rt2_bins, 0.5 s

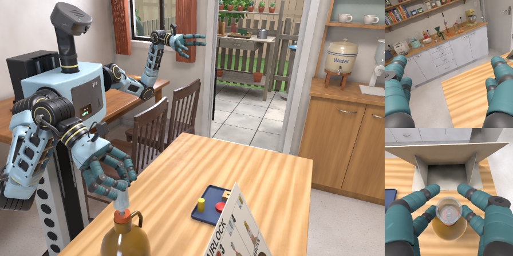R 502 -470 1117, 77 -12 -63, -15 -99 0, 23, tips 19 -19 131, 19 19 131, -19 23 132, -19 -23 132. L 447 376 1278, 92 -37 -7, -38 -87 -32, 112, tips 19 66 131, 19 -66 131, -19 -66 131, -19 66 131. Base. Camera 780 -949 1517, -22 87 -43, 97 26 3

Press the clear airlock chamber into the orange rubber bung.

0 128 128 119 128 128 128 203 128 128 128 128 128 128 128 128 128 128 128 128 128 128 128 128 128 128 0 128 128 128 128 128 128 128 128 128 128 128 128 128 128 128
